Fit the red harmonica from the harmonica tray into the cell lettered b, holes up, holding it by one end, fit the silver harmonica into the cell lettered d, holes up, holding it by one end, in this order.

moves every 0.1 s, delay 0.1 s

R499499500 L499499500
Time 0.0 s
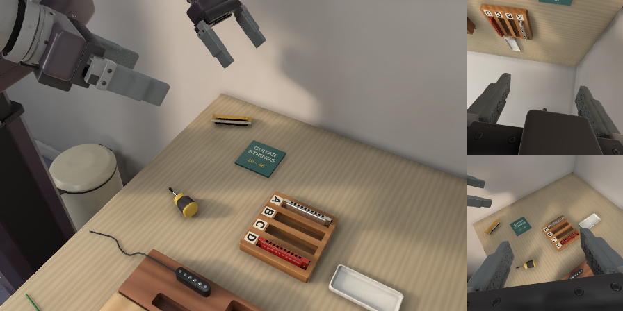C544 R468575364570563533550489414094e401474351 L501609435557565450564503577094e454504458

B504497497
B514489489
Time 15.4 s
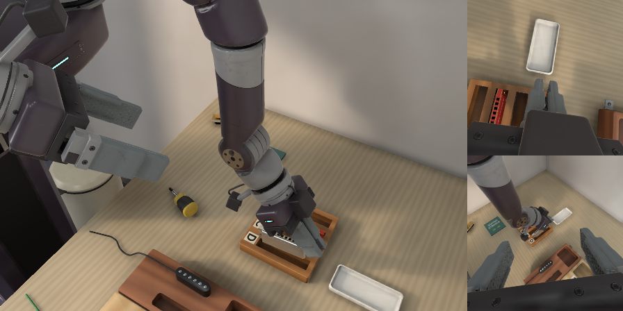C544 R472575334573563526541489409094e405474327 L530655349554578468448500414007e489541376

L499506501
hold
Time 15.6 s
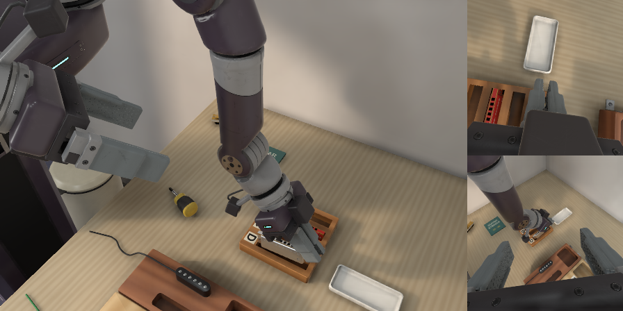C544 R472575334573563526541489409094e405474327 L530657348553578468448500414007e488543375

L499499501
hold
hold
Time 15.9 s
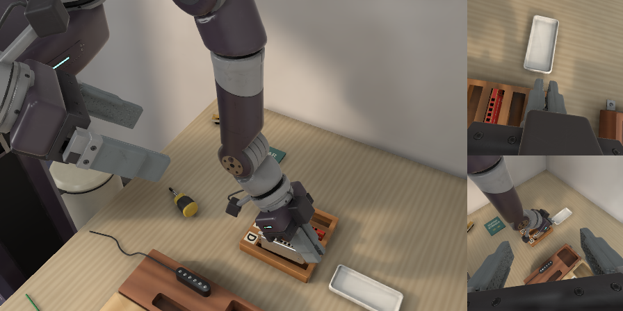C544 R472575334573563526541489409094e405474327 L530657349553578467448500415007e488544375

L501500500
L502501501
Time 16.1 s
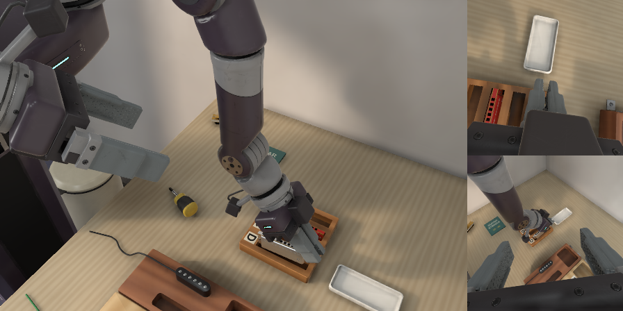C544 R472575334573563526541489409094e405474327 L530657348553578467448500415007e488544375

L501502501
L499502501
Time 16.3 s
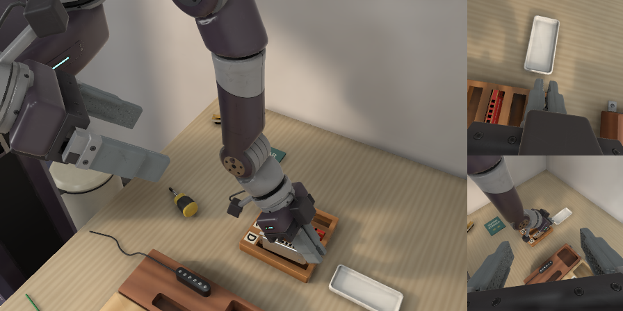C544 R472575334573563526541489409094e405474327 L531658349553578467448500415007e489544375

L499502501
L499503501
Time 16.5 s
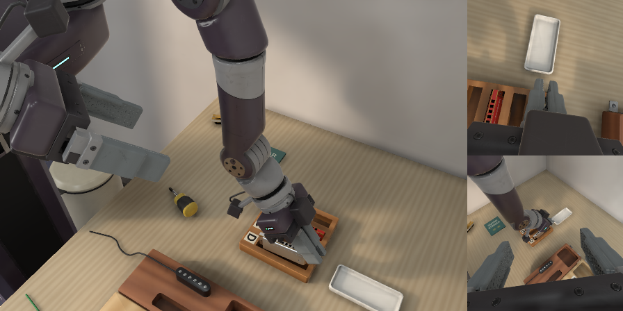C544 R473575334573563526541489409094e405474327 L531659349553578467448500415007e489545375

L498503502
L497503503
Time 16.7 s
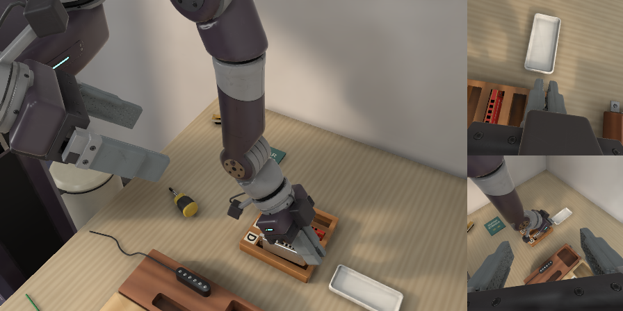C544 R472575334573563526541489409094e405474327 L531660349554578467448500415007e489546375

L498503502
L498503500501500500500
